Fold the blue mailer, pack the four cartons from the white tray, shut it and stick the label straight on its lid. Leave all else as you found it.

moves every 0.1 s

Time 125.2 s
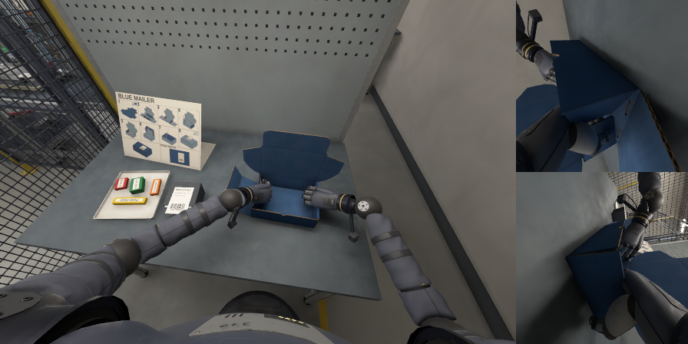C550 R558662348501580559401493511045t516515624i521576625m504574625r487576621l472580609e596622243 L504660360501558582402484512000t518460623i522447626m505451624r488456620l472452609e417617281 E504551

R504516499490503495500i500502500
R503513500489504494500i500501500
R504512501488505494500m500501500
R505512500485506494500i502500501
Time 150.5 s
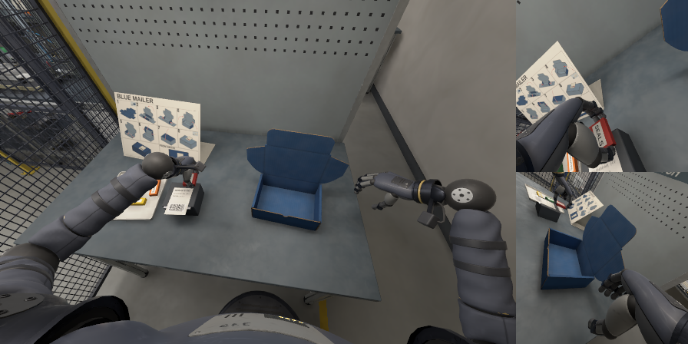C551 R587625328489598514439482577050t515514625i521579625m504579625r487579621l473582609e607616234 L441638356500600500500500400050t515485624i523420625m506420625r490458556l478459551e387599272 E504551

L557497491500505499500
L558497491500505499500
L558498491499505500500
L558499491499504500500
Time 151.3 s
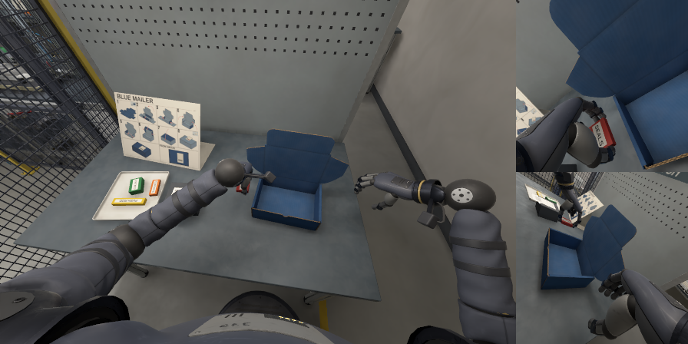C551 R587625328489598514439482577050t515514625i521579625m504579625r487579621l473582609e606616234 L493637349500600500488500401050t515485624i523420625m506420625r490458556l478459551e421613288 E504551

L557502491501504500500
L558502491500504499500
L557502491500503499500
L556502491500503500500
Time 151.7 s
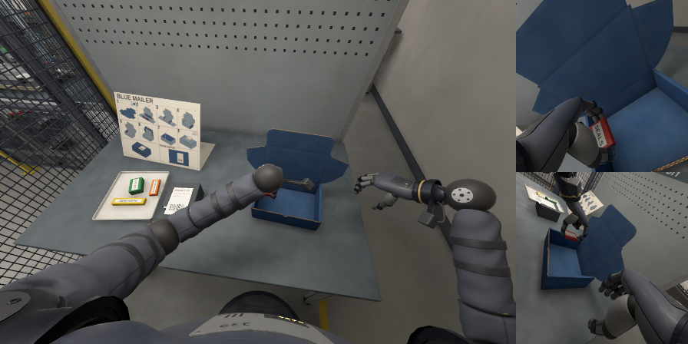C551 R587625328489598514439482577050t515514625i521579625m504579625r487579621l473582609e606616234 L518638345500600500482500402050t515485624i523420625m506420625r490458556l478459551e442614292 E504551

L553502492500504500500e543494506
L542501494e533492505
L529500495500502499500e522492506
L515500497e510494504
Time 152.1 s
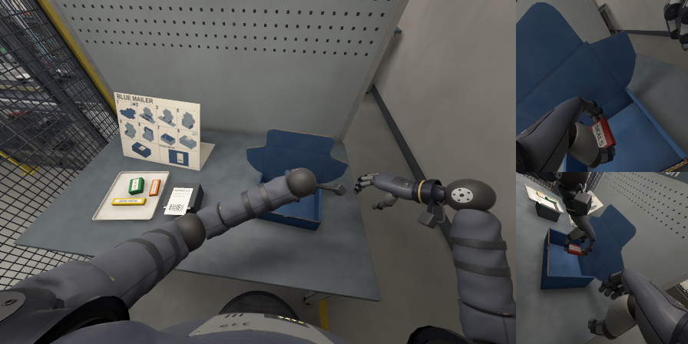C551 R587625328489598514439482577050t515514625i521579625m504579625r487579621l473582609e606616234 L537639342500600500478500402050t515485624i523420625m506420625r490458556l478459551e456611295 E504551

Le503498502
hold
R500500500 L499500500
hold
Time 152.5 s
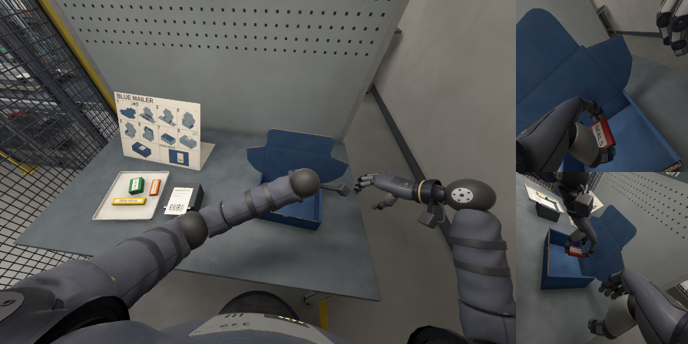C551 R587625328489598514439482577050t515514625i521579625m504579625r487579621l473582609e607616234 L539639342501600500478500403050t515485624i523420625m506420625r490458556l478459551e458611295 E504551

hold
L500514500e496497504
L500528500500499500500e494498503
L500536500e496504496
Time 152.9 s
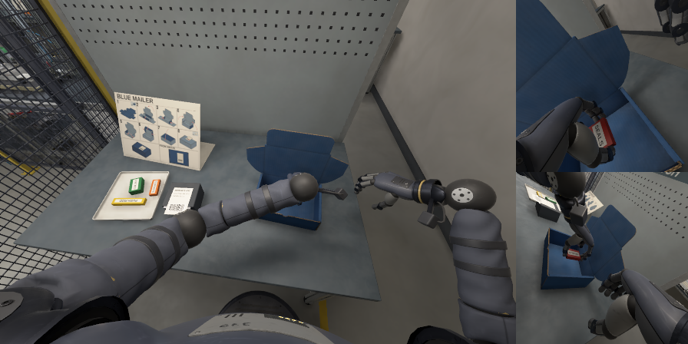C551 R587625328489598514439482577050t515514625i521579625m504579625r487579621l473582609e606616234 L539645342500600500478500402050t515485624i523420625m506420625r490458556l478459551e456610296 E504551

L501538499500500500500e499508491
L500534499e500508492
L500527500e500505494
L500520500e499500500
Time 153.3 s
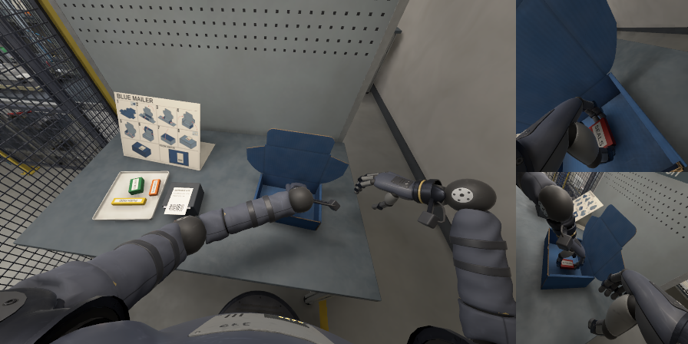C551 R587625328489598514439482577050t515514625i521579625m504579625r487579621l473582609e606616234 L539660342500600500478500402050t515485624i523420625m506420625r490458556l478459551e456613293 E504551

L500515500e498496505
L499508500e498496505
hold
hold
